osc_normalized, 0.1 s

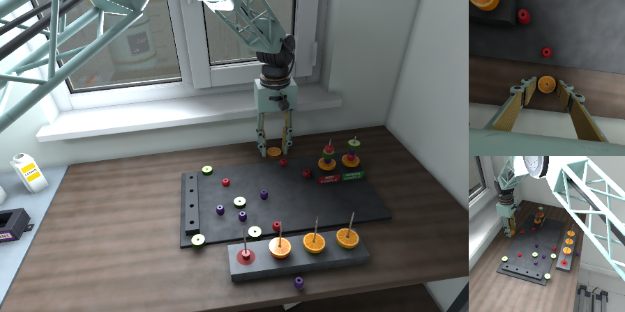R 1029 -125 27, 0 0 -100, -53 85 0, 60. Base. Camera 218 -412 659, 69 38 -61, 43 -90 -7

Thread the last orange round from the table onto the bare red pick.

[-0.002, -0.003, -0.003, 0.001, 0.004, -0.001, 0.54, 0.000, 0.000, 0.000]
